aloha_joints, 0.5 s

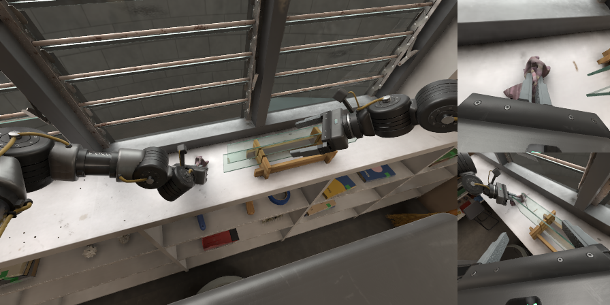R joints 98 88 -104 132 -34 6 -100, 437 -317 209, 45 65 -62, 82 -57 0, 110. L joints 79 10 -115 104 -34 -57 -44, 546 -19 21, 65 -32 -68, -44 -90 0, 8. Torso joints 924. Base. Camera 123 -20 614, 61 -17 -78, -27 -96 0
[1.380, 0.182, -2.003, 1.820, -0.595, -0.994, -0.775, 0.07, 1.709, 1.529, -1.819, 2.309, -0.593, 0.103, -1.745, 1.00, 0.924, 0.000, 0.000, 0.000]

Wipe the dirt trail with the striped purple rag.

[1.380, 0.208, -2.030, 2.017, -0.626, -1.016, -0.812, 0.05, 1.710, 1.528, -1.819, 2.308, -0.594, 0.103, -1.744, 1.00, 0.924, 0.000, 0.000, 0.000]
